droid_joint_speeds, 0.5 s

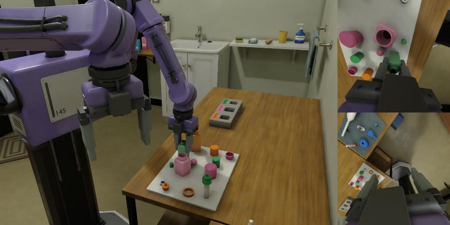R joints 138 20 50 72 102 110 -159, 556 -150 329, 0 0 -100, -36 -93 0, 94. L joints 153 -10 -1 128 29 -30 -87, 394 236 65, 0 0 -100, -98 -20 0, 34. Torso joints 686. Base. Camera 921 -404 595, -62 66 -43, 74 67 -3

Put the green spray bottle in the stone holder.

[0.00, 0.00, 0.00, 0.00, 0.00, 0.00, 0.00, 0.00, 0.39, -0.06, -0.06, 0.03, 0.08, -0.44, 0.15, 0.68, 0.000, 0.000, 0.000, 0.000]
